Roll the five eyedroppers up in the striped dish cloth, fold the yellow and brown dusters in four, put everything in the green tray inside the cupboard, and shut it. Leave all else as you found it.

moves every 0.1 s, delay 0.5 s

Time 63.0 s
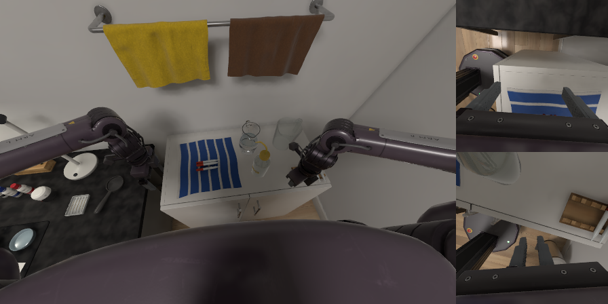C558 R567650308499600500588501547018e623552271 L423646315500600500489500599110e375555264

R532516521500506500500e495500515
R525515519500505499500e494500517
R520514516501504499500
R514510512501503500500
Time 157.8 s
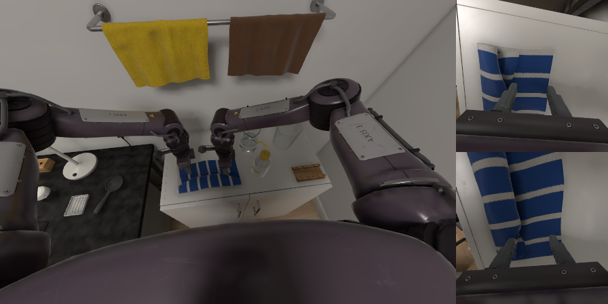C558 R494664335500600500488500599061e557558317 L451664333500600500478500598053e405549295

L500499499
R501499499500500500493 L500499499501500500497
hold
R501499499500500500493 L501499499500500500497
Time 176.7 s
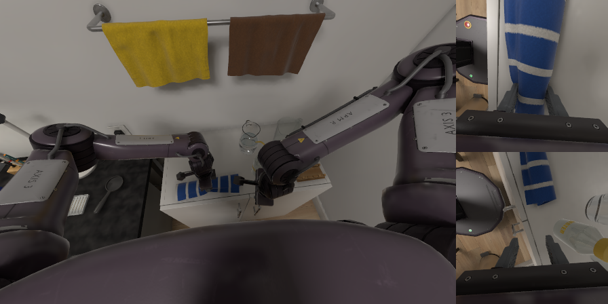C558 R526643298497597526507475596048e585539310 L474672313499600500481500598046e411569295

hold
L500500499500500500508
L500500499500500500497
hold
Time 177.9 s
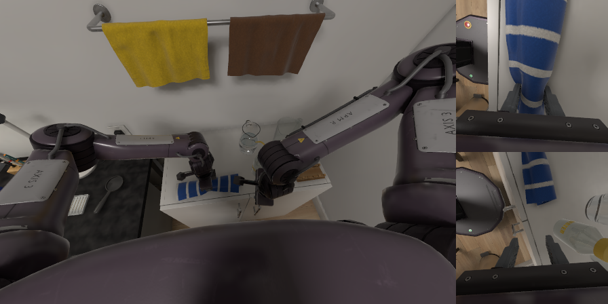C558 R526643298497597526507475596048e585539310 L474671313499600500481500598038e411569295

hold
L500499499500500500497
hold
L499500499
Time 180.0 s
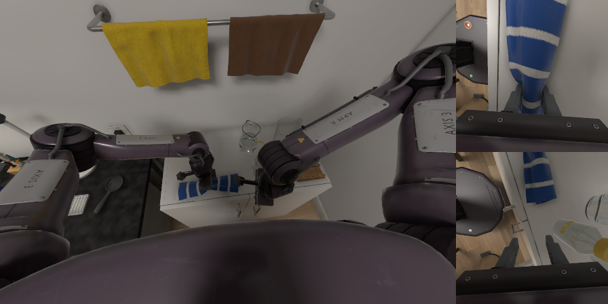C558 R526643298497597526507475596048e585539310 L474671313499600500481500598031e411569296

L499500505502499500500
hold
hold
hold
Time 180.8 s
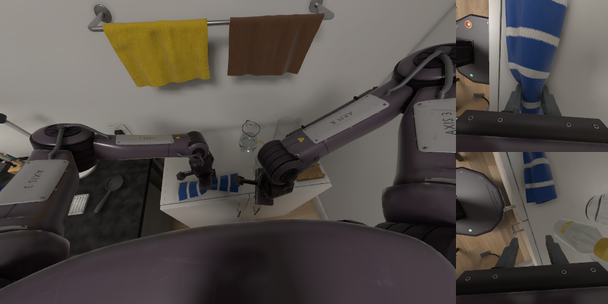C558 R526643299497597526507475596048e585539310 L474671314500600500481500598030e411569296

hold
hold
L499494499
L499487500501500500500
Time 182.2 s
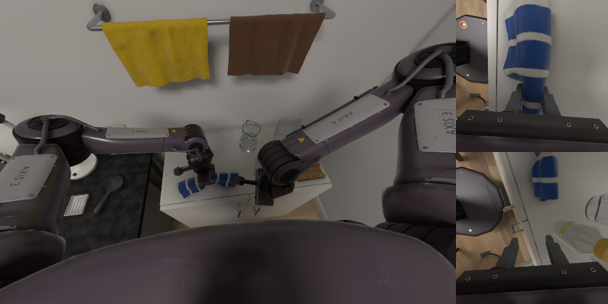C558 R526642298497597526507475596048e585539310 L474662317499600505481495598029e409563296

L492496534507500501500e504494503
L492497533506500501500e505496503
L493498533506501501500
L494498534507501501500
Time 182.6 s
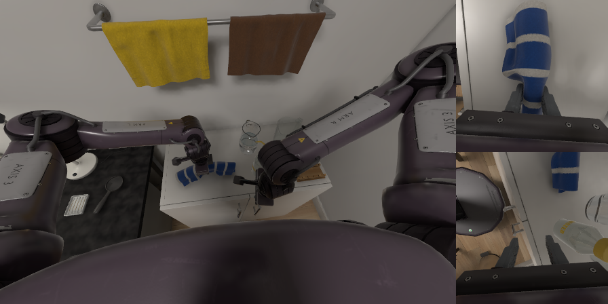C558 R526642298497597526507475596048e585539309 L470659330496599516482483597029e409561296

L494499533508500501500
L494499533508500501500
L494500533507501501500
L494501533507501501500
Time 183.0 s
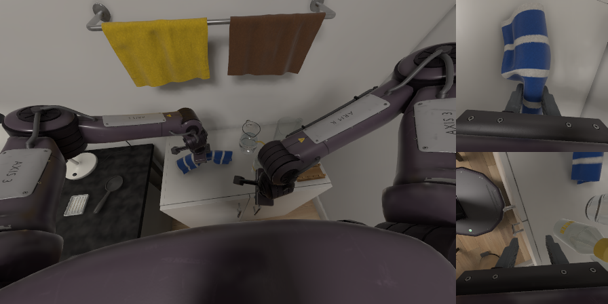C558 R526642298497597526507475596048e585539309 L467658346495597526484474595029e411559297

L495501533507501501500e512502504
L495501533507501501500e515502505
L495501532507501501500
L496503529506500501500
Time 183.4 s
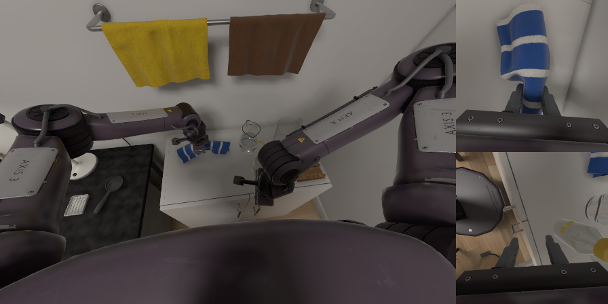C558 R526642298497597526507475596048e585539309 L464658361494593536485463592029e413559298

L497502523505500500500
L497501517504500500500
L498500508503500500500
hold
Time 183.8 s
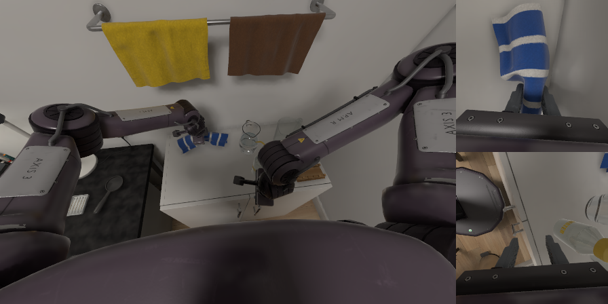C558 R526642298497597526507475596048e585539309 L462659376493589545487454588029e418560300

hold
hold
hold
L499492500
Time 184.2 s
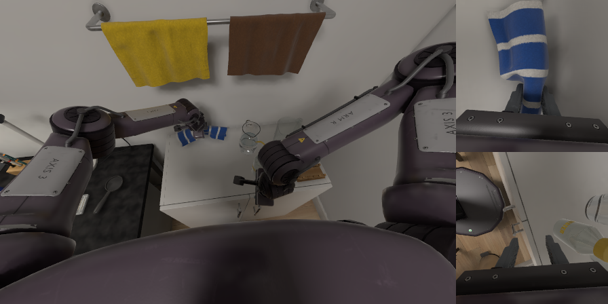C558 R526642298497597526507475596048e585539309 L460660388492585551488448585029e423563301

L499485501
L499482501
L499483501
L499486500
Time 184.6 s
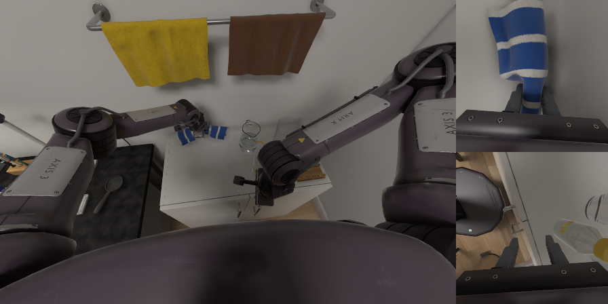C558 R526642298497597526507475596048e585539309 L460660388492585553488447584029e423564301

L500492499502500500500
L500501498503500501500
L500508497503500501500
L500511496504500500500
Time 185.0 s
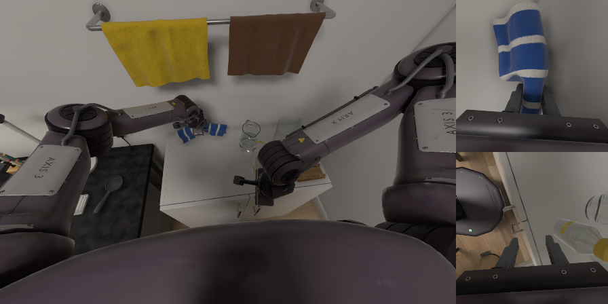C558 R526642298497597526507475596048e585539309 L460656389492585553488447584029e422561301

L500511495504500500500
L500510495504500501497
L500508495504500501500e503505500
L500509494504501500500e500505499
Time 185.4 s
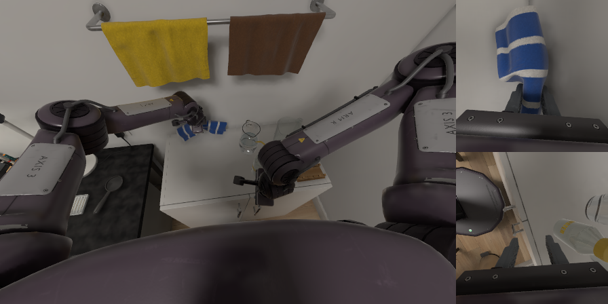C558 R526642298497597526507475596048e585539309 L460653389492584554488445583029e421560301

L500508493504501500508e499504499
L500508492504500500500e500506499
L501506494504500500497
L500506493503500501500
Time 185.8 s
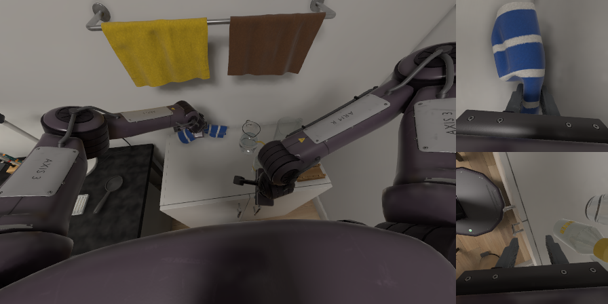C558 R526642298497597526507475596048e585539309 L460658388491580559488440579028e420563300

L500505493503500501500
L501505493503500500508
L500505492503500500497
L500504492503500500500
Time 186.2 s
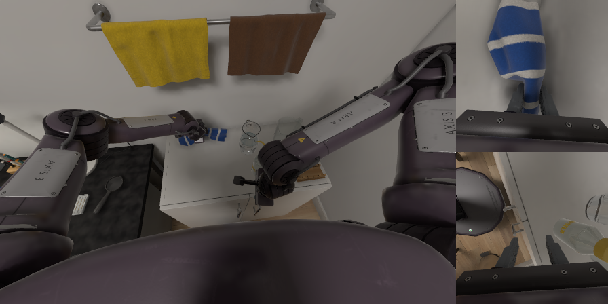C558 R526642298497597526507475596048e585539309 L461662386491577564489436576026e419564300

L500503493503500500500
L501503493503500501496
L500503493
L500501495501500500500
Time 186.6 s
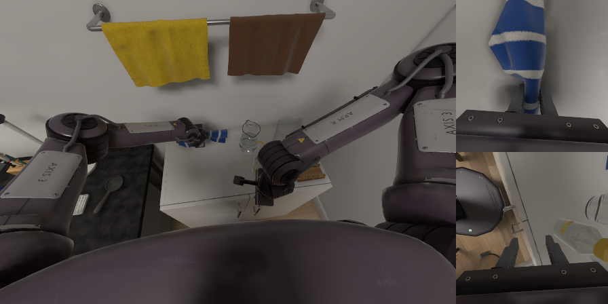C558 R526642298497597526507475596048e585539309 L461665383491574567490432573024e418566299

hold
hold
hold
hold
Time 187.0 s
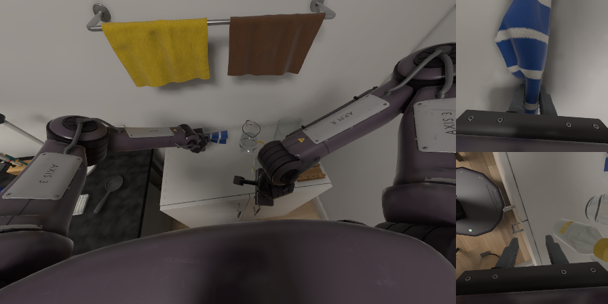C558 R526642298497597526507475596048e585539309 L461667380490570570490429570021e417567298

hold
hold
hold
L500499499
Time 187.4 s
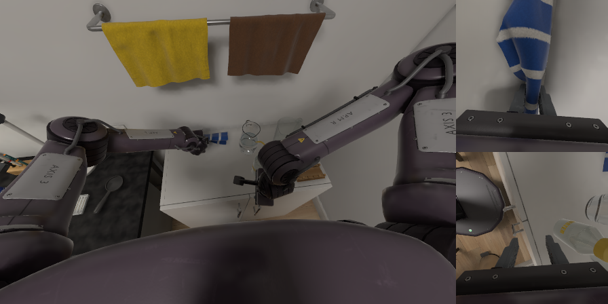C558 R526642298497597526507475596048e585539309 L461667379490570571490428569020e417568298

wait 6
L500499500499500500500
L500499500498500500503
L500499500497500500500
L499499500497500499505
L499499501497500499500
L499499501497500500500
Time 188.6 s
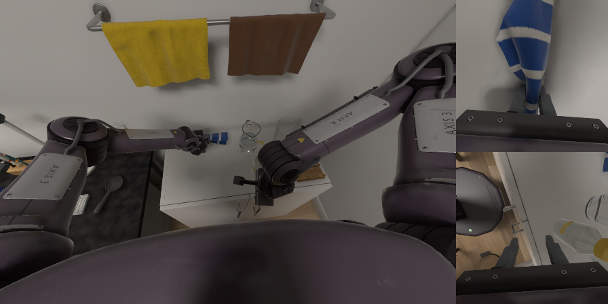C558 R526642298497597526507475596048e585539309 L461668379490570571490428569020e417568298

L500499501498500500500
L499499500497500500503
L499499500497500499500
L499499500497500499500
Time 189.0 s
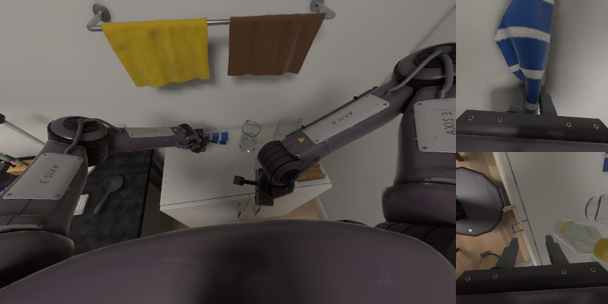C558 R526642298497597526507475596048e585539309 L461668380490573568490431572026e417567298

L499499500497500500500
L500499500497500500504
L500499500497500500500
L500499500497500499503
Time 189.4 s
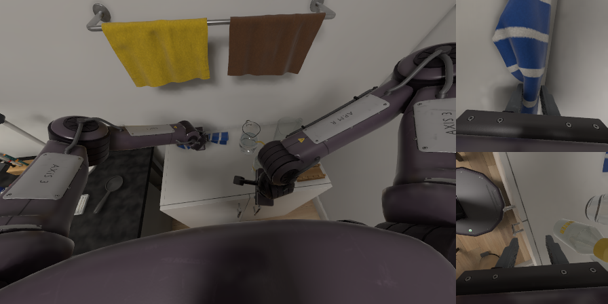C558 R526642298497597526507475596048e585539309 L461668381491576565490435575029e418567299

L500499500497500499500
L499499501497500500504
L499499501497500500500
L499500500496500499504
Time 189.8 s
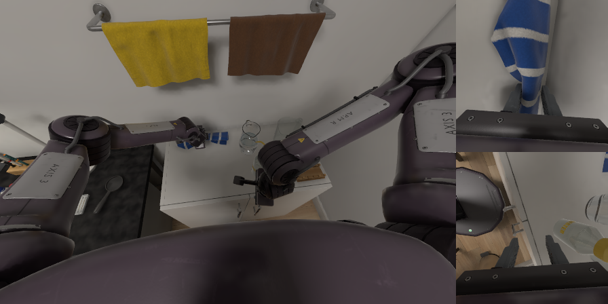C558 R526642298497597526507475596048e585539309 L461668381491579561489438578033e419567299

L499499500496500499500
L500499500495500499504
L500499501495500499500
L500499501496500500504
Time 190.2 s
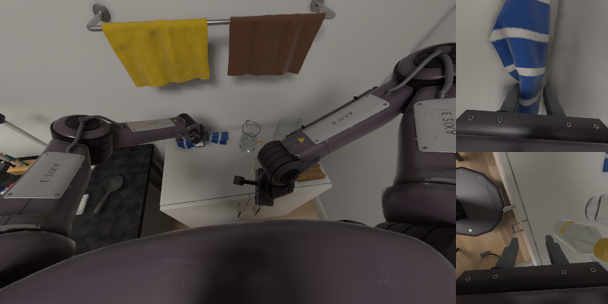C558 R526642298497597526507475596048e585539309 L461668382492582557489442581040e420567299

L499499500496500500500
L499499500496500499504
L500499500496500499500
L500499499495500499506
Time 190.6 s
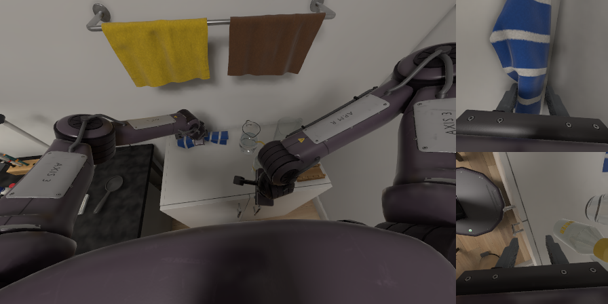C558 R526642298497597526507475596048e585539309 L461668383493585551488448585048e422567300

L499496497496500500500
L499493496496500500504
L500489494
L501486492498500499504
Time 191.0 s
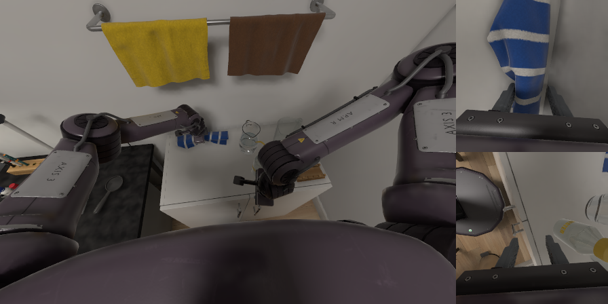C558 R526642298497597526507475596048e585539309 L461668383494589545488454588056e425567301

L500484491e495489502
L499484490498500500500
L498480488
L497478486
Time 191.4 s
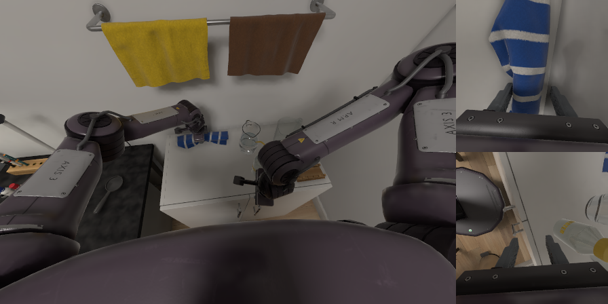C558 R526642298497597526507475596048e585539309 L460667383494592540487460591066e426567301

L496480487
L496484489
L497491493
hold
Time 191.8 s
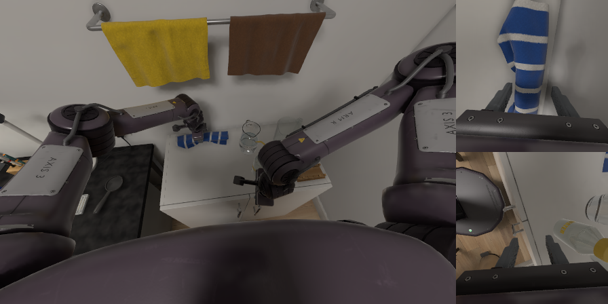C558 R526642298497597526507475596048e585539309 L461660380495593537487462592070e423561301

hold
hold
hold
B497499500
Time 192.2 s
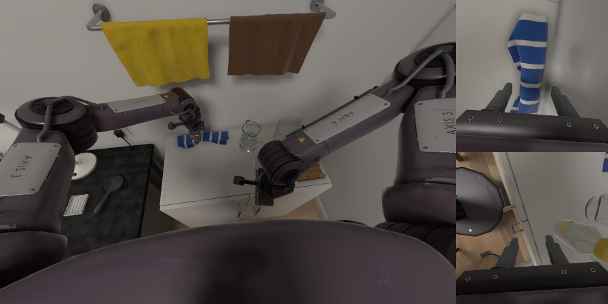C558 R526642298497597526507475596048e585539309 L459652375495593537487463592070e416556300

B487494500
B474488500
R502498495 B462482501
B453478500
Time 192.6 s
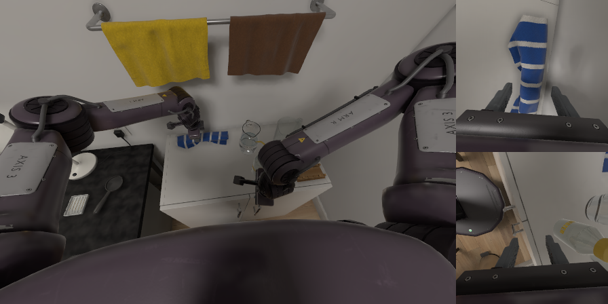C558 R526642298497597526507475596048e585539309 L459651374495593537487463592070e415556299

B448475500
B448475500
B453477501
B461481500
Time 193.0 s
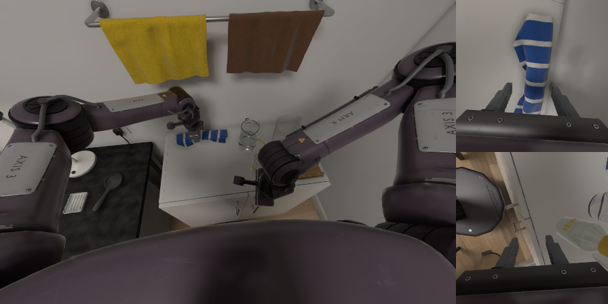C558 R526642297497597525507475597048e586539307 L460652373495593536487464592070e417555297

B472487500
B484493500
hold
hold
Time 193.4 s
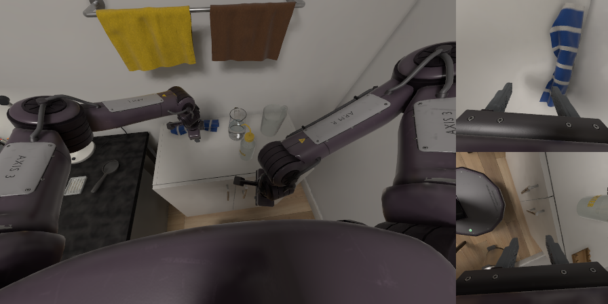C558 R526642298497597526507474596048e584539310 L459651374495593537487463592070e415556300

B500500500
B498499500
B496498500
B495497500
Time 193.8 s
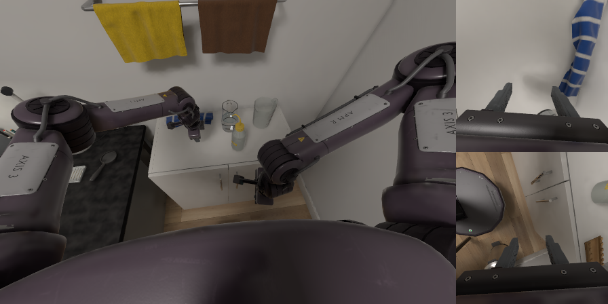C557 R525642299497597526507474596048e584539311 L459651375494593537487463592070e414556301

B494497500
B494497500
B494497500
B494497500
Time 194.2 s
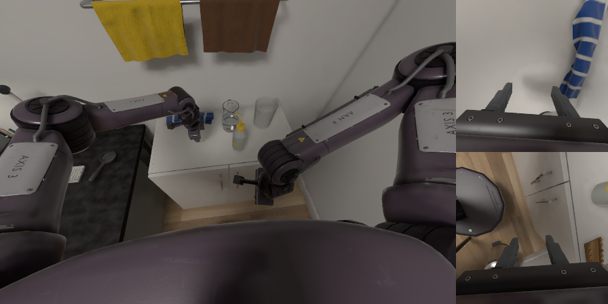C558 R526642298497597525507475597048e586539308 L459651374495593537487463592070e416556298

B493497500
B492497500
B492496500
B491496500
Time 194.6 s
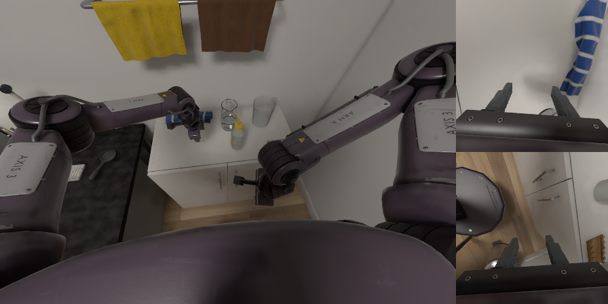C558 R526642298497597526507475596048e585539310 L459651374495593537487463592070e415556300

B491496500
B491495500
B491495500
B490495501
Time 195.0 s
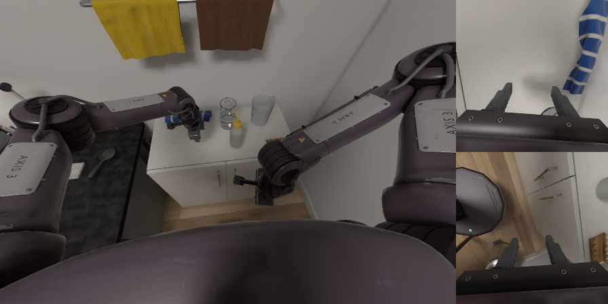C558 R526642298497597525507475597048e585539309 L459651374495593537487463592070e415556299

B490496500
B490496500
B491496500
B491495500
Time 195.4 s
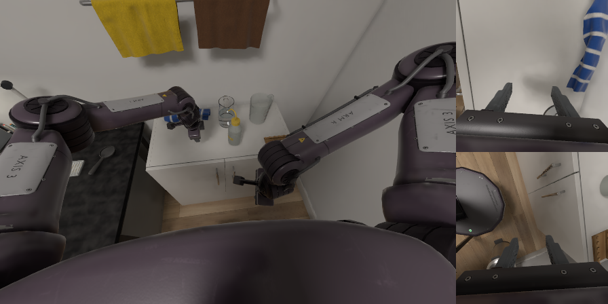C558 R526642298497597526507475596048e585539309 L459651374495593537487463592070e415556300

B491495500
B491496500
B492497500
B492497500
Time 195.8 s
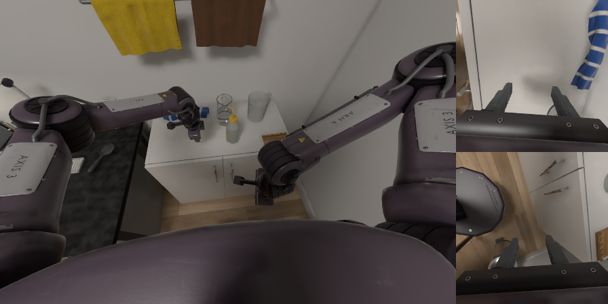C558 R526642298497597526507475596048e585539309 L459651374495593537487463592070e416556299

B493496500
B494496500
B494497500
B494498500
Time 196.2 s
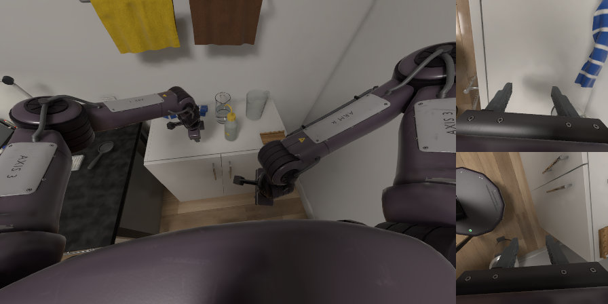C558 R526642298497597526507475596048e585539309 L459651374495593537487463592070e415556299

B495498500
L499499498 B496498500
B497498500
B498499500
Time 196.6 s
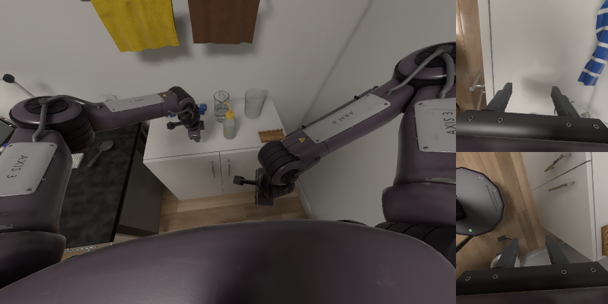C558 R526642298497597526507475596048e585539310 L459651374495593537487463592070e416556300

hold
hold
hold
hold
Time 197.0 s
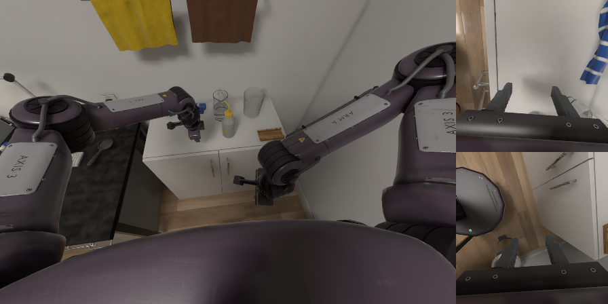C558 R526642298497597526507475596048e585539310 L459651374495593537487463592070e415556300

hold
hold
hold
hold
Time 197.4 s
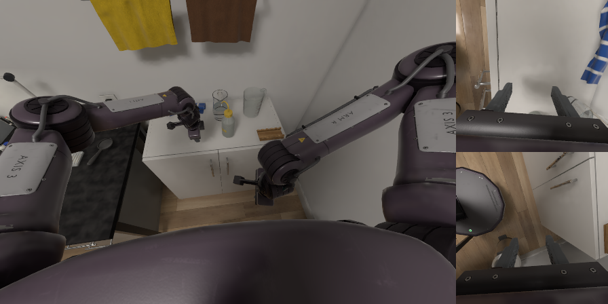C558 R526642298497597526507475596048e585539309 L459651374495593537487463592070e415556300

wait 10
L501499497500497499500
L502499494500493497496
L504500492501489495500
L505500491501486494493
L505500489501485494500
L505501488501484494500
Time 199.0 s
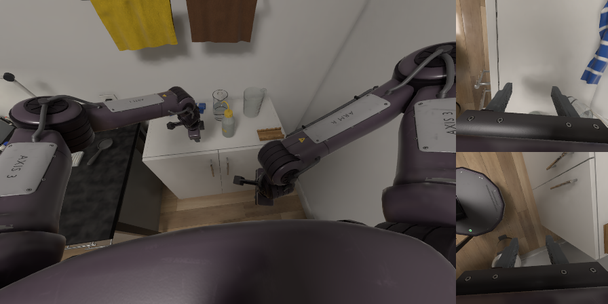C558 R526642298497597526507475596048e585539309 L459651374495593537487463592070e415556299

L505502489500484494500
L506502489500484493495
L506502488501484493500
L506502488501484494497
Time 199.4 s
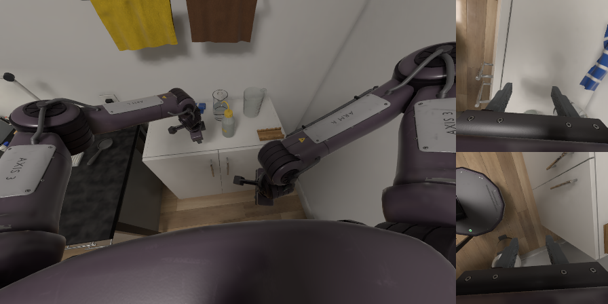C558 R526642298497597526507475596048e585539309 L461651371495593537471464588070e414558299

L506503488500485494500
L506503487500485494497e500505499
L506504487501484494500
L507504488501484494497
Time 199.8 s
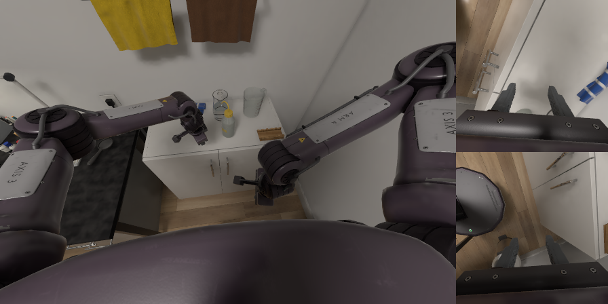C558 R526642298497597526507475596048e585539309 L463652367495593536447467578058e412561298

L506504488501484493500
L506505487501484493500
L507508485500484494500
L508511483500485494496
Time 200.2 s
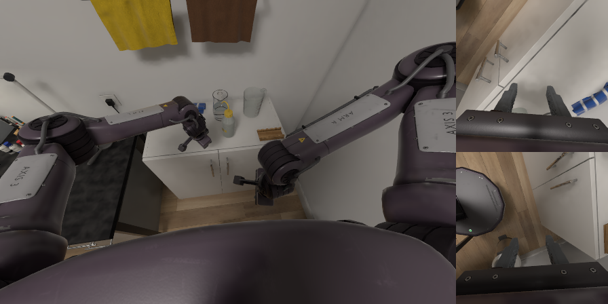C558 R526642298497597526507475596048e585539309 L466654362496593535427473562052e411564297

L509514482500485494500
L508517482500484494500
L508519483500484495500
L508521484501484495496e506514497
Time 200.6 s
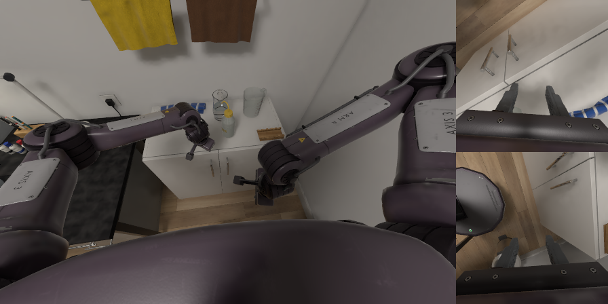C558 R526642298497597526507475596048e585539309 L469656357496593536411480541049e410569295

L506521487501485494500
L504520490500486495500
L501519494500488496500
L501519498501491497500
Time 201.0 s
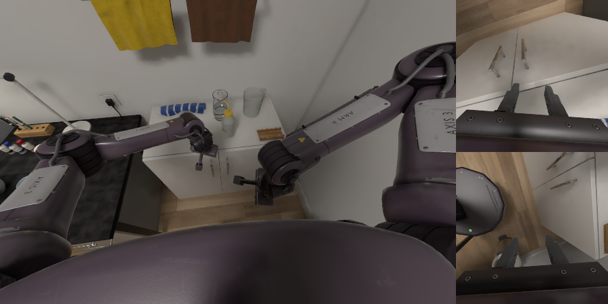C558 R526642298497597526507475596048e585539309 L473662350496594535402489519045e411575293

L499521503500496498500
L499523506500499499500
L498521508
L499519507500500500495
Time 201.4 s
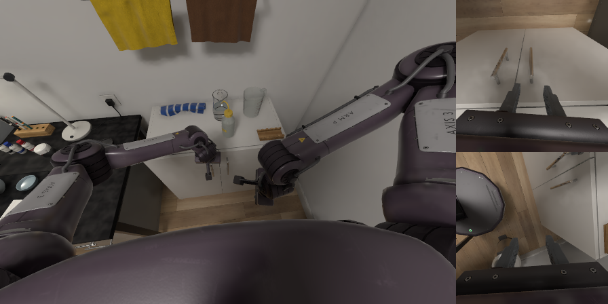C558 R526642298497597526507475596048e585539309 L475672344495594534400497495041e413582291

L499516506
L499514505501500500493e509502502
L499513504
L499511503
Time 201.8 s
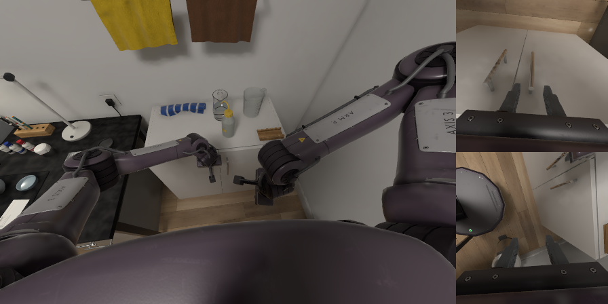C558 R526642298497597526507475596048e585539309 L475683346495594534401500487041e417587290

L499506501
hold
hold
hold
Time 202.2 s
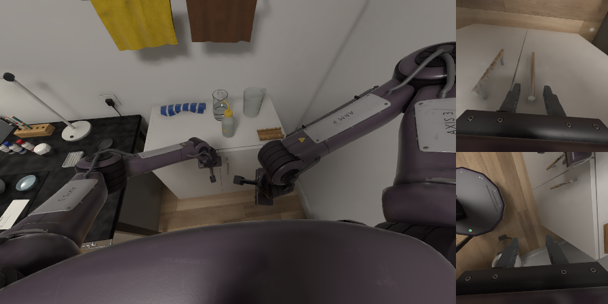C558 R526642298497597526507475596048e585539309 L475690349495594534401500487040e420589290

hold
L500499499500501500492
hold
L499499499500500500492
